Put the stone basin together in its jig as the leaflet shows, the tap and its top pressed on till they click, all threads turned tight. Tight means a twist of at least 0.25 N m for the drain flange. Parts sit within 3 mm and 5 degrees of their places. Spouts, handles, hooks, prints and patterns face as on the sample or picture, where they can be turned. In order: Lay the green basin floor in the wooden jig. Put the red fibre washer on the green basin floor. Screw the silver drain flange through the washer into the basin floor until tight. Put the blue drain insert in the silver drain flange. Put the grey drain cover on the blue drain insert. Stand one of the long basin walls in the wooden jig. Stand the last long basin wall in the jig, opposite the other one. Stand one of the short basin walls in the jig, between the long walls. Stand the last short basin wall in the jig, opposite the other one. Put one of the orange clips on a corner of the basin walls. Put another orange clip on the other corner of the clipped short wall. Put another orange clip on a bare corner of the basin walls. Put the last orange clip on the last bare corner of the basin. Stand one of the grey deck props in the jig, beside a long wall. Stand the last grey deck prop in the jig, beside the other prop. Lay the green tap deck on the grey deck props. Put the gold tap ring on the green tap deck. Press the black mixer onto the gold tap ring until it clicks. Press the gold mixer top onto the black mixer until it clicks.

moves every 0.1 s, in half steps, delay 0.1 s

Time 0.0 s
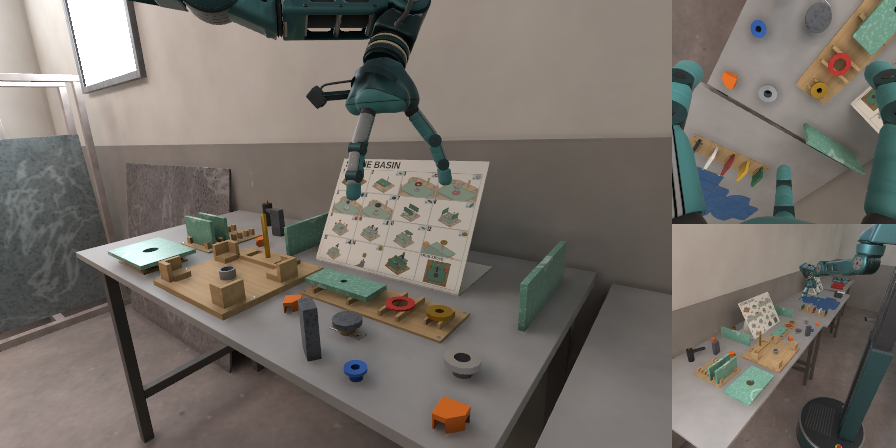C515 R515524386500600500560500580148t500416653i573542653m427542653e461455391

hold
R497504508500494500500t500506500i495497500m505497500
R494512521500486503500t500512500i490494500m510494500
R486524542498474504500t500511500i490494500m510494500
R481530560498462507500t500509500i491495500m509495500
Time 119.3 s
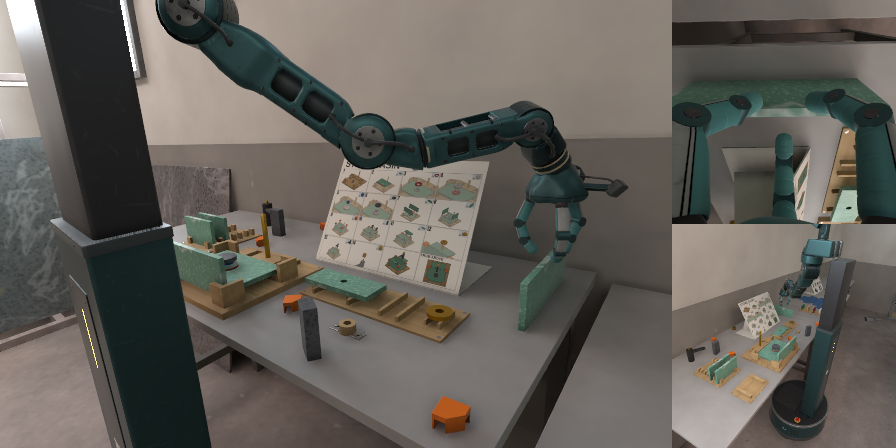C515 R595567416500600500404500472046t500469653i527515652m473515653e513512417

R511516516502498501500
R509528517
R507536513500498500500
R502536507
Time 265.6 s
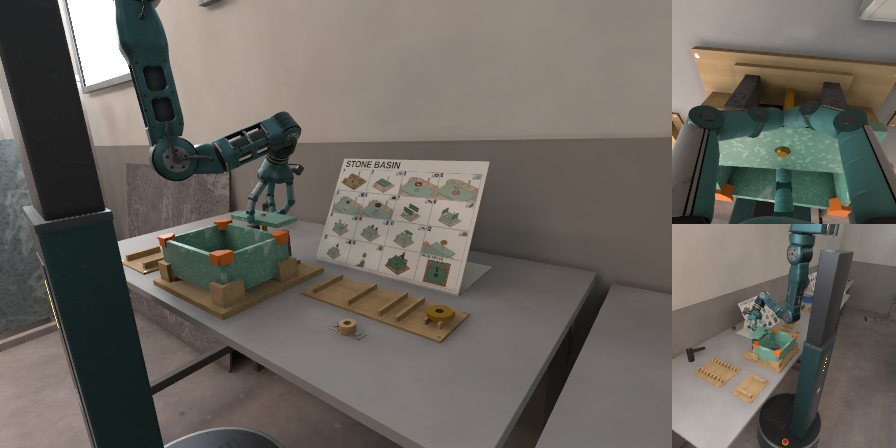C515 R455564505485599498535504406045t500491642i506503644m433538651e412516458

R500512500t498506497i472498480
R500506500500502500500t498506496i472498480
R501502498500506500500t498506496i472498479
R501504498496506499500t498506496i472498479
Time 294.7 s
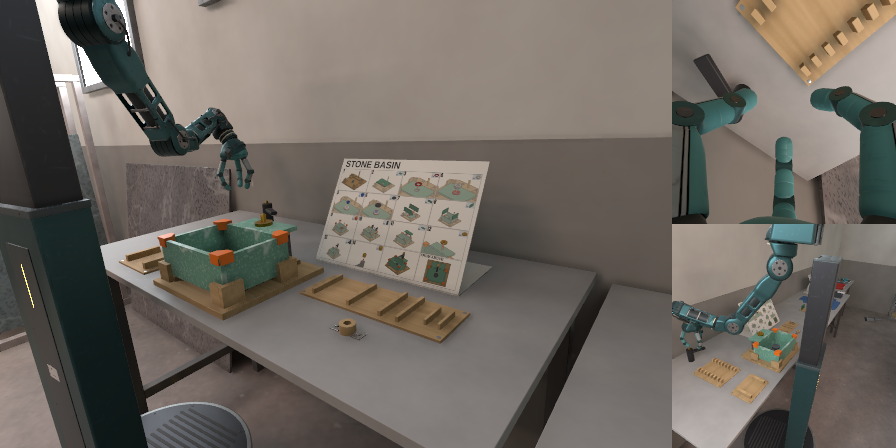C515 R415554595500600500412500547056t500464652i531518653m469518653e380509541

R497500500 B508500466
R497498500500500500500 B505500477
R496498499 B503500489
R496498501
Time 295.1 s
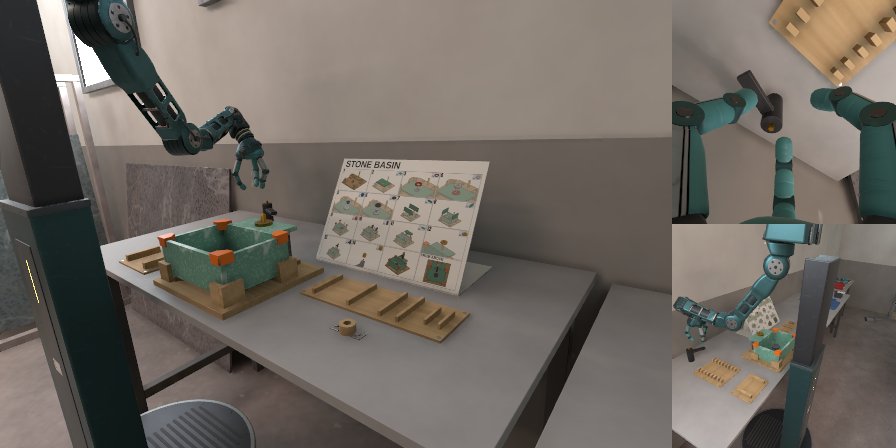C515 R427553592500600500416500555056t500464652i531518653m469518653e389509541

hold
hold
hold
R501500499
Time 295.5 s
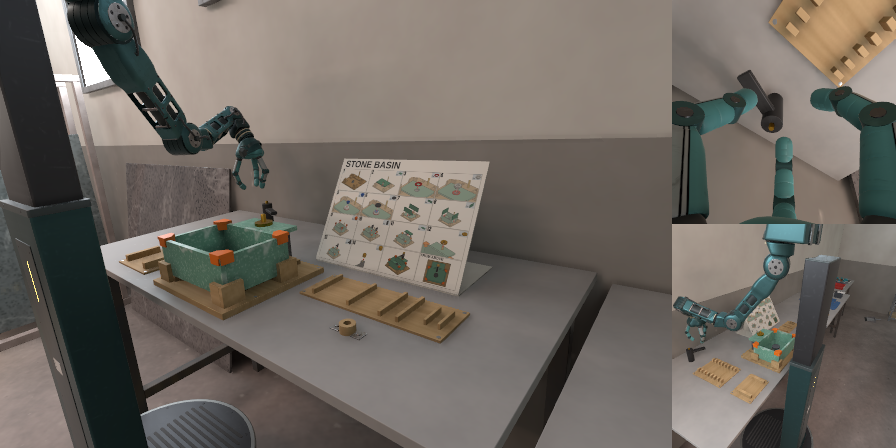C515 R426553592500600500416500555056t500464652i531518653m469518653e389509541

hold
hold
hold
R501502504500490500500
R504506513500476500500
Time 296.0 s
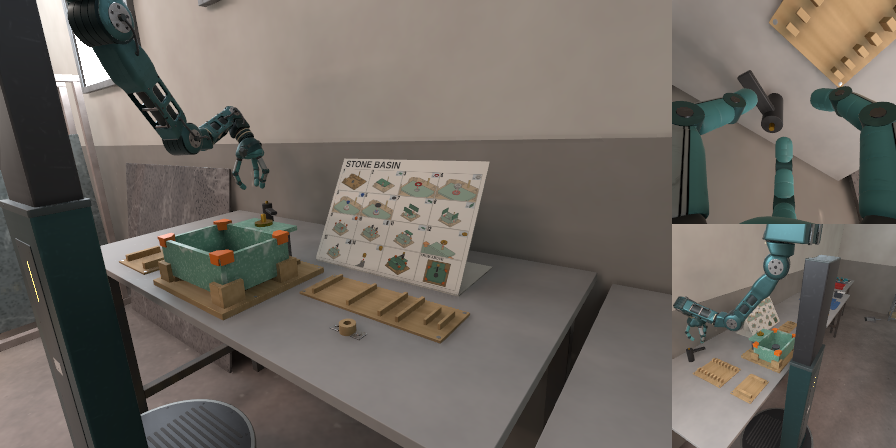C515 R426553592500600500416500554056t500464652i531518653m469518653e389509541

R507510521500460500500
R509512525500448500500
R510514530500438500500
R513514532500432500500
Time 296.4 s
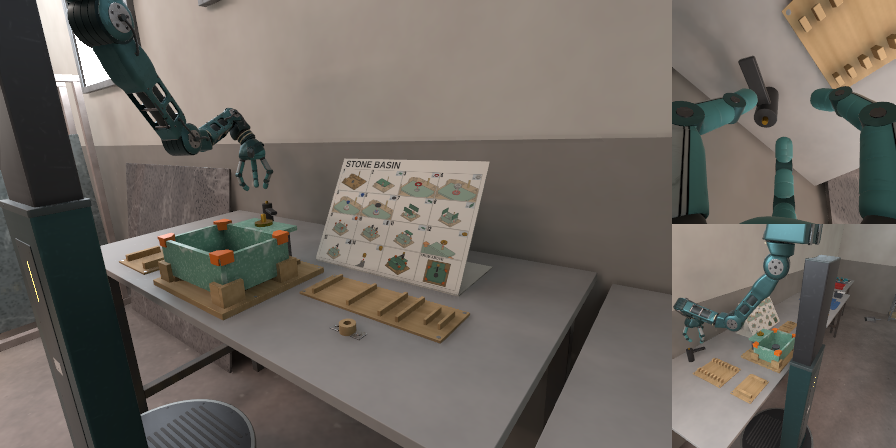C515 R428556597500600500403500526056t500464652i531518653m469518653e389510540

R514516534500430500500
R512516534501430499500
R512516534503430500500
R512516534503430500500
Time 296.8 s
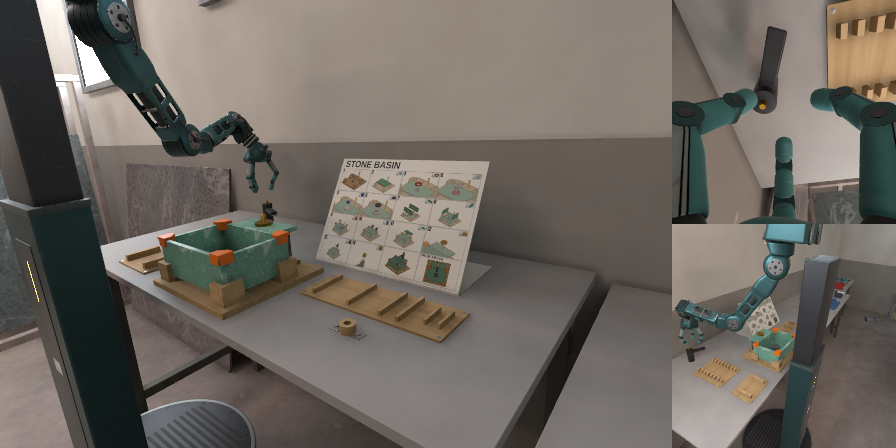C515 R431559604500600499403500475056t500464652i531518653m469518653e390510539

R512514531501436501500
R510516527500446500500
R509524517501464499500
R504528507501482499500
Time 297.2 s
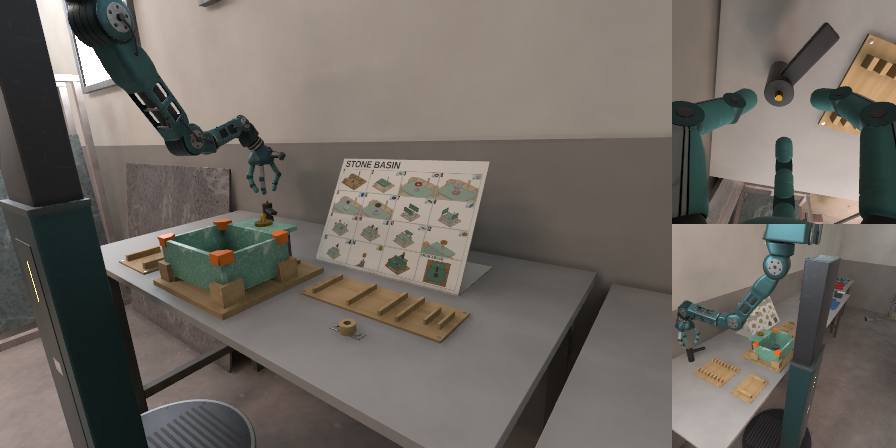C515 R433562610500600499420499439056t500464652i531518653m469518653e392510540

R499520501
hold
hold
hold
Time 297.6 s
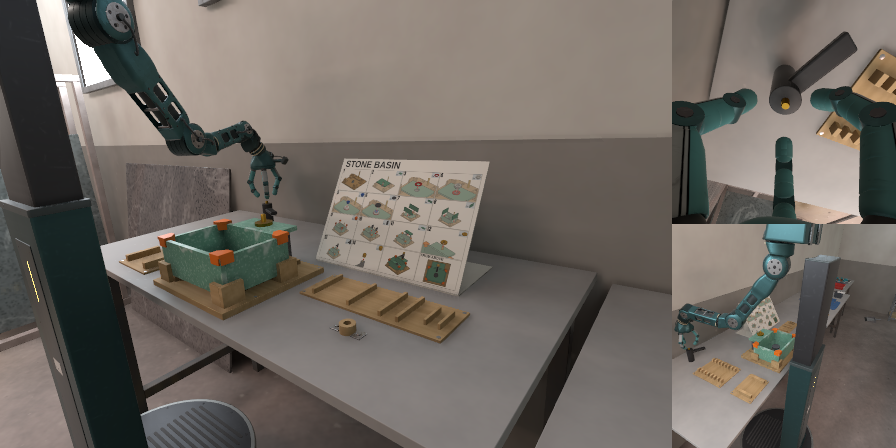C515 R433566611500600500426500433056t500464652i531518653m469518653e392510539

R500520500
R499540499501498501500
R497548497501496501500
R499540499500496500500
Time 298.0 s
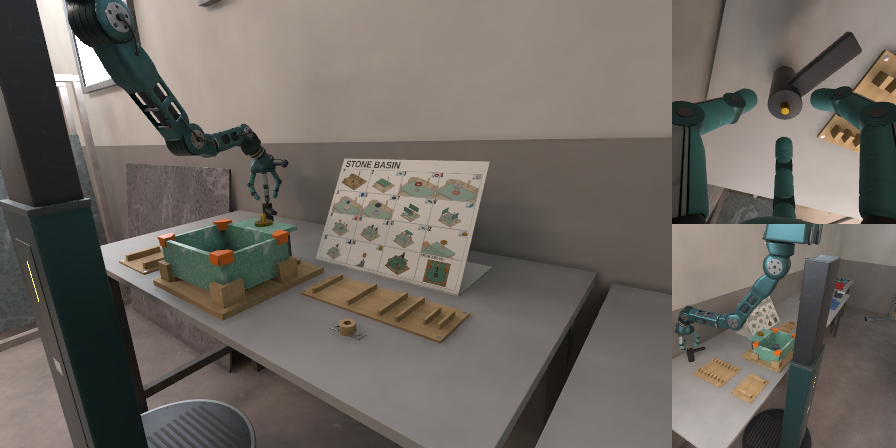C515 R433570611500600500426500433056t500464652i531518653m469518653e392510539

R499524499
R500508500
hold
R500500500
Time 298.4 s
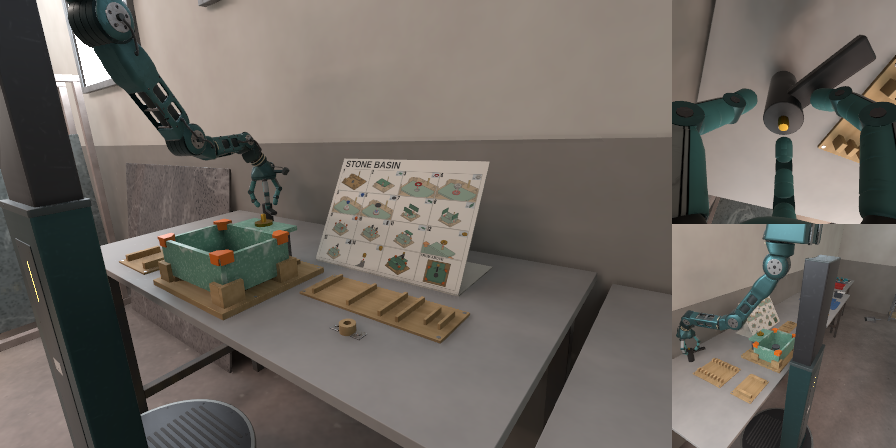C515 R433575610500600500427500432056t500464652i531518653m469518653e392510539

Rt500503500i497498500m503498500
Rt500508500i493496500m508496500
Rt500512500i489494500m511494500
Rt500512500i489494500m511494500
Rt500509500
